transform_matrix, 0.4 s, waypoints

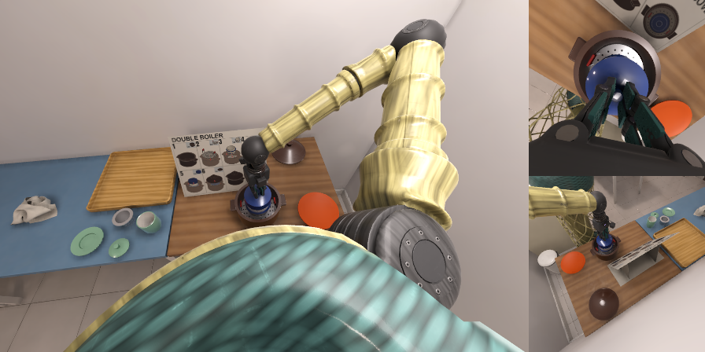R 462 -257 182, 0 0 -100, -16 -99 0, 16. Head -35 54. Camera 110 -43 849, 48 -34 -81, -58 -82 0
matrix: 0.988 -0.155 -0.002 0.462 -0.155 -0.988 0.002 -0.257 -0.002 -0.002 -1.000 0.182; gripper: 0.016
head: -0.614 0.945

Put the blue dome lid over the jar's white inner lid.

matrix: 0.988 -0.155 0.000 0.462 -0.155 -0.988 0.006 -0.257 -0.001 -0.006 -1.000 0.179; gripper: 0.010
